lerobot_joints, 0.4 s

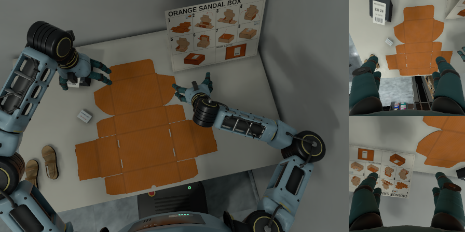R joints 71 48 -75 119 40 -78 -33, 555 -145 250, 67 3 -74, -17 98 -12, 112, tips 19 -66 131, 19 66 131, -19 66 131, -19 -66 131. L joints 124 27 -112 64 119 -98 124, 556 191 418, 0 0 -100, 0 -100 0, 112, tips 19 66 131, 19 -66 131, -19 -66 131, -19 66 131. Torso joints 721. Base. Camera 251 -38 1118, 22 -3 -98, -13 -99 0
{"right_j1.pos": 70.6, "right_j2.pos": 48.3, "right_j3.pos": -75.4, "right_j4.pos": 118.5, "right_j5.pos": 39.7, "right_j6.pos": -78.3, "right_j7.pos": -32.6, "right_grip.pos": 100, "right_thumb_x.pos": 18.6, "right_thumb_y.pos": -66.0, "right_thumb_z.pos": 131.1, "right_index_x.pos": 18.6, "right_index_y.pos": 65.9, "right_index_z.pos": 131.2, "right_middle_x.pos": -18.6, "right_middle_y.pos": 65.9, "right_middle_z.pos": 131.2, "right_ring_x.pos": -18.6, "right_ring_y.pos": -65.9, "right_ring_z.pos": 131.2, "left_j1.pos": 123.8, "left_j2.pos": 26.7, "left_j3.pos": -112.2, "left_j4.pos": 64.1, "left_j5.pos": 119.1, "left_j6.pos": -98.2, "left_j7.pos": 123.5, "left_grip.pos": 100, "left_thumb_x.pos": 18.6, "left_thumb_y.pos": 66.1, "left_thumb_z.pos": 131.1, "left_index_x.pos": 18.6, "left_index_y.pos": -66.1, "left_index_z.pos": 131.1, "left_middle_x.pos": -18.6, "left_middle_y.pos": -66.1, "left_middle_z.pos": 131.1, "left_ring_x.pos": -18.6, "left_ring_y.pos": 66.1, "left_ring_z.pos": 131.0, "t1.pos": 721.0, "forward.pos": 0.0, "left.pos": 0.0, "turn_left.pos": 0.0}

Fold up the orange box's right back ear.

{"right_j1.pos": 65.8, "right_j2.pos": 43.6, "right_j3.pos": -62.0, "right_j4.pos": 106.0, "right_j5.pos": 67.6, "right_j6.pos": -98.7, "right_j7.pos": -39.0, "right_grip.pos": 100, "right_thumb_x.pos": 18.6, "right_thumb_y.pos": -65.8, "right_thumb_z.pos": 131.2, "right_index_x.pos": 18.6, "right_index_y.pos": 65.7, "right_index_z.pos": 131.2, "right_middle_x.pos": -18.6, "right_middle_y.pos": 65.7, "right_middle_z.pos": 131.2, "right_ring_x.pos": -18.6, "right_ring_y.pos": -65.7, "right_ring_z.pos": 131.2, "left_j1.pos": 123.9, "left_j2.pos": 26.6, "left_j3.pos": -112.2, "left_j4.pos": 63.8, "left_j5.pos": 119.2, "left_j6.pos": -98.3, "left_j7.pos": 123.5, "left_grip.pos": 100, "left_thumb_x.pos": 18.6, "left_thumb_y.pos": 66.1, "left_thumb_z.pos": 131.1, "left_index_x.pos": 18.6, "left_index_y.pos": -66.1, "left_index_z.pos": 131.1, "left_middle_x.pos": -18.6, "left_middle_y.pos": -66.1, "left_middle_z.pos": 131.1, "left_ring_x.pos": -18.6, "left_ring_y.pos": 66.1, "left_ring_z.pos": 131.0, "t1.pos": 720.1, "forward.pos": -0.2, "left.pos": 0.2, "turn_left.pos": 0.0}
